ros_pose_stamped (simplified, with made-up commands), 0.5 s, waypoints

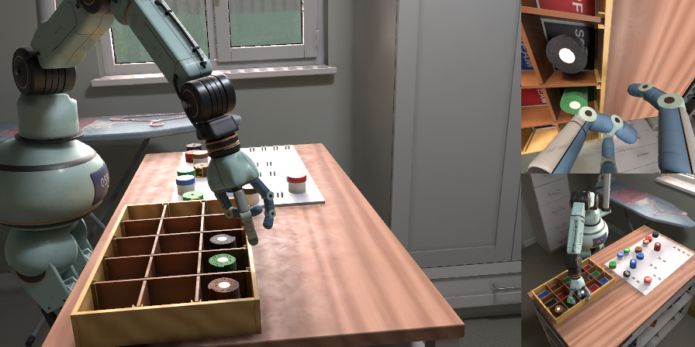R 469 -483 98, 23 -12 -97, 87 -41 26, 57, tips 0 28 103, 35 20 147, -35 20 147. Base. Camera 441 -1333 475, 6 95 -30, 100 -8 -4
pose: {position: {x: 0.4688, y: -0.4828, z: 0.0982}, orientation: {x: 0.837, y: 0.531, z: 0.067, w: 0.112}}
gripper: {position: 0.0572}
thumb: {thumb_x: 0.0000, thumb_y: 0.0283, thumb_z: 0.1028}
index: {index_x: 0.0354, index_y: 0.0204, index_z: 0.1467}
middle: {middle_x: -0.0352, middle_y: 0.0203, middle_z: 0.1469}
base: {forward: 0.0000, left: 0.0000, turn_left: 0.000}

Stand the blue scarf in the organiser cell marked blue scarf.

pose: {position: {x: 0.4939, y: -0.3608, z: 0.0995}, orientation: {x: 0.725, y: 0.676, z: 0.087, w: 0.097}}
gripper: {position: 0.0576}
thumb: {thumb_x: 0.0000, thumb_y: 0.0283, thumb_z: 0.1018}
index: {index_x: 0.0353, index_y: 0.0209, index_z: 0.1467}
middle: {middle_x: -0.0355, middle_y: 0.0203, middle_z: 0.1469}
